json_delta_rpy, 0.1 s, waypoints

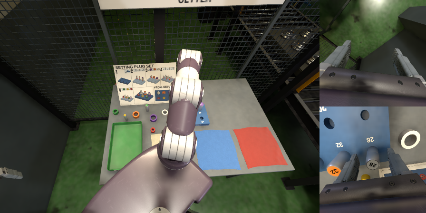R 294 -509 65, 0 0 -100, 64 77 0, 66. L 446 377 263, 0 0 -100, 0 100 0, 94. Base. Head -43 57. Camera -6 -48 906, 39 -37 -84, -68 -73 0

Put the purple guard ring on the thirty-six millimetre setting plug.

{"right": {"position": {"x": 1.1, "y": 4.7, "z": 36.9}}, "left": {"position": {"x": 0.1, "y": -0.4, "z": 0.1}, "rotation": {"roll": 0.0, "pitch": -0.1, "yaw": 0.0}}, "base": {"forward": -0.2, "left": 0.0, "turn_left": 0.0}, "head": {"pan": 0.9, "tilt": 0.1}}
